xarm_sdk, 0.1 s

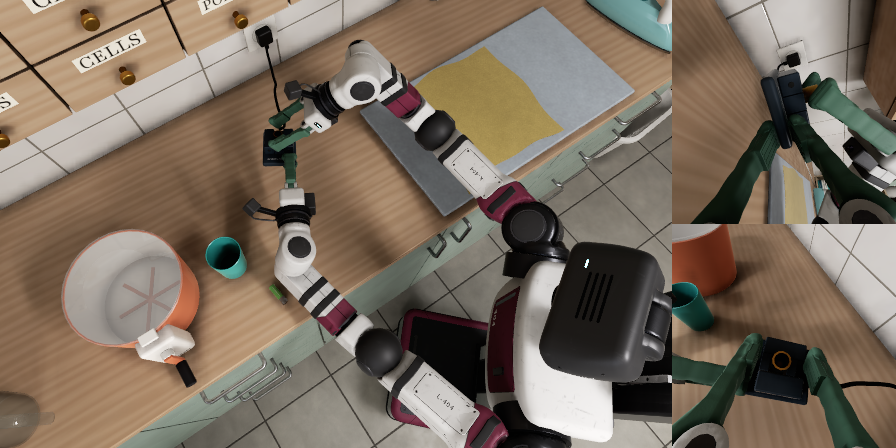R 612 -317 175, 75 29 -60, 25 -96 -15, 45. L 581 -274 132, 30 -95 -13, -1 -14 99, 11. Camera 391 148 960, 8 -35 -93, -98 -20 -1
right.set_servo_cartesian([611.6, -317.0, 175.3, -165.8, -51.9, 3.5])
right.set_gripper_position(386)
left.set_servo_cartesian([581.1, -274.2, 132.1, 97.6, -3.1, 17.0])
left.set_gripper_position(90)

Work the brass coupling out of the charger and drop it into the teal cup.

right.set_servo_cartesian([610.2, -314.6, 177.3, -166.0, -52.0, 3.7])
left.set_servo_cartesian([580.1, -270.5, 135.3, 97.1, -3.3, 16.9])
left.set_gripper_position(0)
